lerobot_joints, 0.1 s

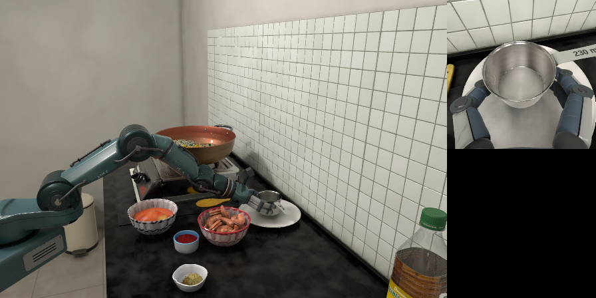R joints 51 -6 52 82 30 -21 67, 542 -560 43, 51 -75 -42, -83 -56 0, 68, tips 0 -43 122, 10 40 123, -10 38 123. Torso joints 638. Camera -405 -855 536, 86 41 -30, 43 -90 0
{"j1.pos": 51.3, "j2.pos": -6.3, "j3.pos": 51.7, "j4.pos": 81.7, "j5.pos": 29.6, "j6.pos": -20.7, "j7.pos": 66.8, "grip.pos": 64, "thumb_x.pos": 0.0, "thumb_y.pos": -43.5, "thumb_z.pos": 121.9, "index_x.pos": 9.7, "index_y.pos": 39.7, "index_z.pos": 123.0, "middle_x.pos": -9.7, "middle_y.pos": 38.1, "middle_z.pos": 123.1, "t1.pos": 637.9}

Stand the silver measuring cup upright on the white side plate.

{"j1.pos": 51.5, "j2.pos": -6.7, "j3.pos": 52.4, "j4.pos": 81.8, "j5.pos": 29.0, "j6.pos": -21.5, "j7.pos": 67.5, "grip.pos": 50, "thumb_x.pos": 0.0, "thumb_y.pos": -18.4, "thumb_z.pos": 118.9, "index_x.pos": 9.7, "index_y.pos": 19.9, "index_z.pos": 120.3, "middle_x.pos": -9.7, "middle_y.pos": 18.3, "middle_z.pos": 120.2, "t1.pos": 637.9}
